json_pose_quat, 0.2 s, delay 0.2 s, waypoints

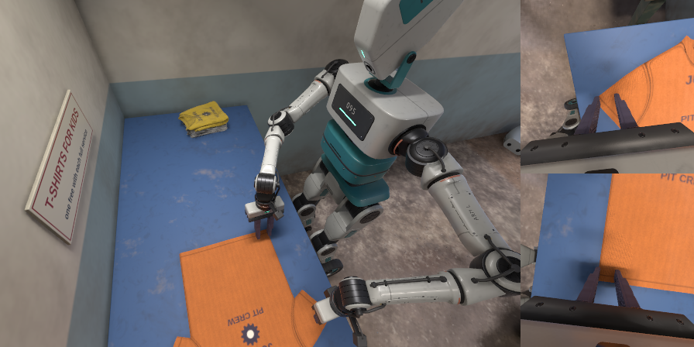R 468 155 16, 0 17 -98, 100 1 0, 34. L 378 472 15, 0 0 -100, 100 2 0, 34. Base. Camera 678 531 858, -26 -60 -76, -94 32 8
{"right": {"position": [0.468, 0.155, 0.016], "rotation": [0.062, -0.699, -0.709, -0.062], "gripper": 0.034}, "left": {"position": [0.378, 0.472, 0.015], "rotation": [0.001, 0.702, 0.712, -0.002], "gripper": 0.034}, "base": [0.000, 0.000, 0.000]}

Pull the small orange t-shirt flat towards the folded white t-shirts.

{"right": {"position": [0.471, 0.155, 0.014], "rotation": [0.063, -0.700, -0.709, -0.059], "gripper": 0.020}, "left": {"position": [0.381, 0.472, 0.013], "gripper": 0.020}, "base": [0.000, 0.000, 0.001]}
